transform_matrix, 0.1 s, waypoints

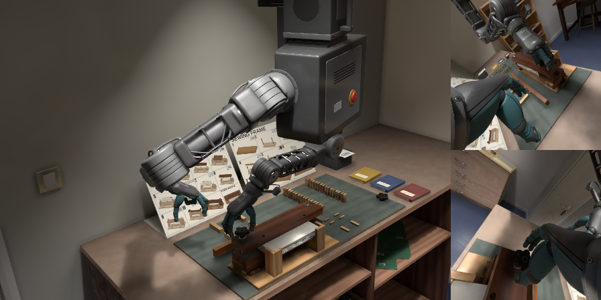R 182 193 168, 2 0 -100, 52 85 1, 60, tips 15 9 124, 24 84 126, 6 84 125, -10 41 63. L 362 245 201, 0 0 -100, 58 81 0, 87, tips 15 4 124, 23 -97 126, 6 -98 125, -10 -40 66. Base. Camera -661 1316 1059, 57 -72 -39, -80 -60 -6
right matrix: -0.854 0.520 0.018 0.182 0.520 0.854 -0.002 0.193 -0.016 0.007 -1.000 0.168; gripper: 0.060; thumb: 0.015 0.009 0.124; index: 0.024 0.084 0.126; middle: 0.006 0.084 0.125; ring: -0.010 0.041 0.063
left matrix: -0.813 0.582 0.003 0.362 0.582 0.813 -0.001 0.245 -0.003 0.001 -1.000 0.201; gripper: 0.087; thumb: 0.015 0.004 0.124; index: 0.023 -0.097 0.126; middle: 0.006 -0.098 0.125; ring: -0.010 -0.040 0.066
base: 0.000 0.000 0.000

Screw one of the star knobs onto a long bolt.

right matrix: -0.858 0.513 0.023 0.184 0.513 0.858 -0.003 0.197 -0.021 0.010 -1.000 0.168; gripper: 0.059; thumb: 0.015 0.010 0.124; middle: 0.006 0.085 0.125; ring: -0.010 0.041 0.066
left matrix: -0.812 0.584 0.001 0.362 0.584 0.812 -0.002 0.246 -0.002 -0.001 -1.000 0.202; gripper: 0.086; thumb: 0.016 0.005 0.124; index: 0.023 -0.098 0.125; middle: 0.006 -0.099 0.125; ring: -0.010 -0.040 0.067
